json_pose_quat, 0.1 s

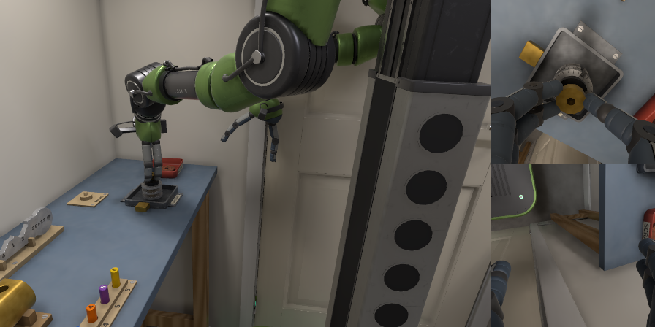R 201 -222 112, 35 0 -94, 94 0 35, 126, tips 0 -75 146, 12 74 147, -12 74 147. L 434 -79 70, 0 1 -100, 50 -87 -1, 20, tips 0 18 144, 12 -19 146, -12 -18 146. Base. Camera 139 626 385, 8 -93 -36, -99 -10 4
{"right": {"position": [0.201, -0.222, 0.112], "rotation": [0.124, 0.695, 0.698, 0.124], "gripper": 0.126, "thumb": [0.000, -0.075, 0.146], "index": [0.012, 0.074, 0.147], "middle": [-0.012, 0.074, 0.147]}, "left": {"position": [0.434, -0.079, 0.070], "rotation": [0.004, -0.966, -0.257, 0.000], "gripper": 0.020, "thumb": [0.000, 0.018, 0.144], "index": [0.012, -0.019, 0.146], "middle": [-0.012, -0.018, 0.146]}, "base": [0.000, 0.000, 0.000]}

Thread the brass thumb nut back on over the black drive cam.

{"left": {"position": [0.433, -0.080, 0.071], "rotation": [0.000, -1.000, -0.006, -0.001], "gripper": 0.005, "thumb": [0.000, 0.004, 0.139], "index": [0.012, -0.006, 0.142], "middle": [-0.012, -0.006, 0.142]}}
